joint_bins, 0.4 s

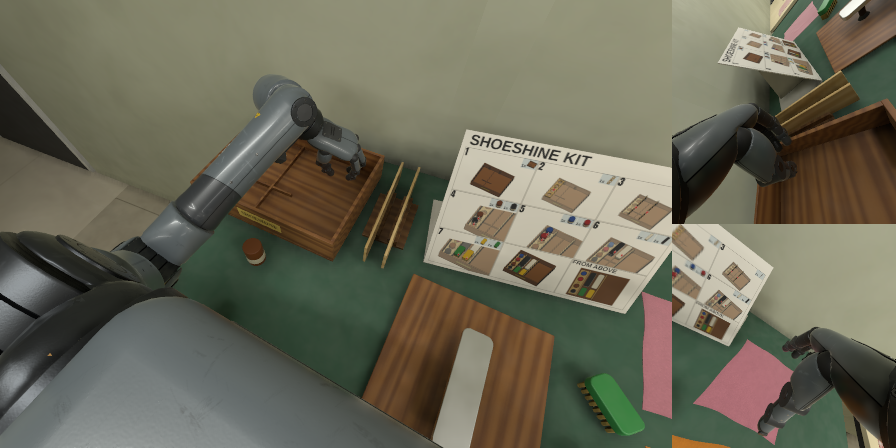R joints -3 42 32 116 51 -90 -4, 461 -520 248, 0 0 -100, 100 0 0, 96, tips 17 -13 122, 29 106 123, 6 107 125, -18 107 121. L joints 10 35 -4 111 59 -81 -48, 549 261 140, 19 8 -98, -40 92 -1, 25, tips 17 -26 123, 25 -67 125, 6 -68 125, -13 -40 66. Torso joints 720. Base. Head 29 56. Camera 113 34 662, 49 27 -83, 48 -88 0

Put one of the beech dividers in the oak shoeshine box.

128 128 128 128 128 128 128 255 128 128 128 128 128 128 128 128 128 128 128 128 138 120 99 125 126 135 109 65 128 128 128 128 128 128 128 128 128 128 128 128 128 128 128 128 128 128
